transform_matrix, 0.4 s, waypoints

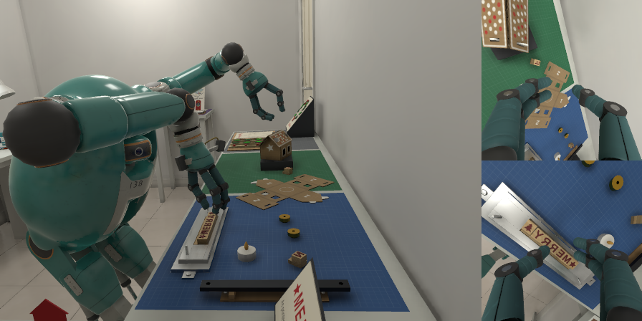R 419 -174 81, 22 5 -97, 83 -54 16, 36, tips 0 -27 146, 12 26 147, -12 26 146. L 496 278 227, 56 5 -83, 82 -19 54, 32, tips 0 25 146, 12 -24 147, -12 -24 147. Base. Camera 691 -855 379, -27 93 -26, 96 26 -6
right matrix: 0.519 0.825 0.221 0.419 0.840 -0.541 0.045 -0.174 0.157 0.162 -0.974 0.081; gripper: 0.036; thumb: 0.000 -0.027 0.146; index: 0.012 0.026 0.147; middle: -0.012 0.026 0.146
left matrix: 0.133 0.816 0.562 0.496 0.980 -0.195 0.050 0.278 0.150 0.544 -0.825 0.227; gripper: 0.032; thumb: 0.000 0.025 0.146; index: 0.012 -0.024 0.147; middle: -0.012 -0.024 0.147
base: 0.000 0.000 0.000

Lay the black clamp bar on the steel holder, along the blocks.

right matrix: 0.911 0.206 0.357 0.434 0.210 -0.977 0.027 -0.214 0.355 0.050 -0.934 0.081
left matrix: 0.133 0.816 0.562 0.496 0.980 -0.194 0.051 0.278 0.151 0.544 -0.825 0.227; middle: -0.012 -0.023 0.147
